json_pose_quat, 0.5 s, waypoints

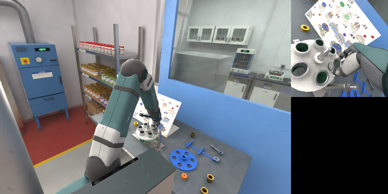R 301 -478 126, 0 0 -100, 43 -90 0, 20, tips 15 21 124, 16 69 125, 7 44 63. Base. Camera -281 113 729, 71 -58 -40, -62 -78 5
{"arm": {"position": [0.301, -0.478, 0.126], "rotation": [0.001, -0.976, -0.218, 0.001], "gripper": 0.020, "thumb": [0.015, 0.021, 0.124], "index": [0.016, 0.069, 0.125], "middle": [0.007, 0.044, 0.063]}, "base": [0.000, 0.000, 0.000]}

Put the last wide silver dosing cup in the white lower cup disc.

{"arm": {"position": [0.300, -0.480, 0.110], "rotation": [0.002, -0.978, -0.207, -0.007], "gripper": 0.005, "thumb": [0.016, 0.032, 0.122], "index": [0.017, 0.059, 0.123]}}
